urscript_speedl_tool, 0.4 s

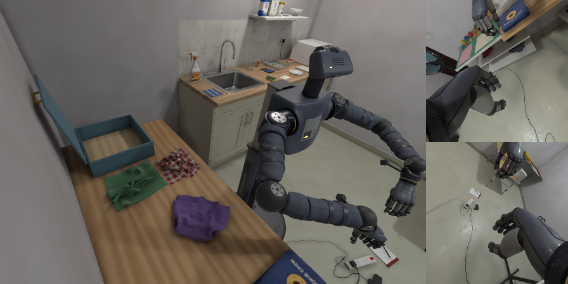R 636 737 380, 5 100 -7, 97 -4 25, 30, tips 15 24 124, 21 69 126, 4 69 126, -12 69 122, -28 72 109. L 868 736 535, 5 100 -7, 59 3 81, 29, tips 15 -25 125, 21 -69 125, 4 -69 126, -12 -69 122, -28 -72 109. Base. Camera 1690, 5 62 78, 100 -9 0

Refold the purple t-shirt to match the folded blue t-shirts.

speedl(in_tool([0.000, -0.004, 0.000, 0.00, 0.00, 0.00]), a=5) # right
rq_move(176) # right
set_thumb([0.000, 0.000, 0.000]) # right
set_index([0.000, 0.000, 0.000]) # right
set_middle([0.000, 0.000, 0.000]) # right
set_ring([0.000, 0.000, 0.000]) # right
set_little([0.000, 0.000, 0.000]) # right
speedl(in_tool([0.000, 0.000, 0.000, 0.00, 0.00, 0.00]), a=5) # left
rq_move(178) # left
set_thumb([0.000, 0.000, 0.000]) # left
set_index([0.000, 0.000, 0.000]) # left
set_middle([0.000, 0.000, 0.000]) # left
set_ring([0.000, 0.000, 0.000]) # left
set_little([0.000, 0.000, 0.000]) # left
set_base([0.000, 0.000, -0.597])
